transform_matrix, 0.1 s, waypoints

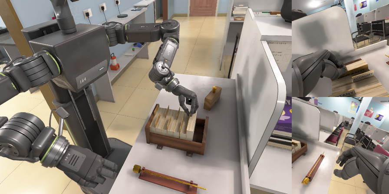R 501 -328 211, 10 41 -91, 99 0 11, 16, tips 13 25 104, 20 54 105, 5 54 105, -8 34 56, -18 33 50. L 579 39 123, 33 -33 -88, -91 -35 -21, 0, tips 13 -35 103, 20 -42 105, 5 -44 104, -8 -36 47, -18 -35 43. Base. Camera 736 -470 598, -46 66 -59, 85 52 -8
right matrix: -0.043 0.994 0.099 0.501 0.913 -0.001 0.407 -0.328 0.405 0.108 -0.908 0.211; gripper: 0.016; thumb: 0.013 0.025 0.104; index: 0.020 0.054 0.105; middle: 0.005 0.054 0.105; ring: -0.008 0.034 0.056; little: -0.018 0.033 0.050
left matrix: 0.238 -0.914 0.328 0.579 -0.877 -0.348 -0.332 0.039 0.417 -0.208 -0.885 0.123; gripper: 0.000; thumb: 0.013 -0.035 0.103; index: 0.020 -0.042 0.105; middle: 0.005 -0.044 0.104; ring: -0.008 -0.036 0.047; little: -0.018 -0.035 0.043
base: 0.000 0.000 0.000

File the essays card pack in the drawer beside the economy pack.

right matrix: -0.043 0.994 0.099 0.501 0.913 -0.001 0.407 -0.329 0.405 0.108 -0.908 0.211; middle: 0.005 0.053 0.105; little: -0.017 0.033 0.050
left matrix: 0.285 -0.931 0.228 0.579 -0.866 -0.352 -0.355 0.037 0.411 -0.096 -0.907 0.103; thumb: 0.013 -0.034 0.103; index: 0.020 -0.043 0.105; middle: 0.005 -0.045 0.104; little: -0.018 -0.034 0.044
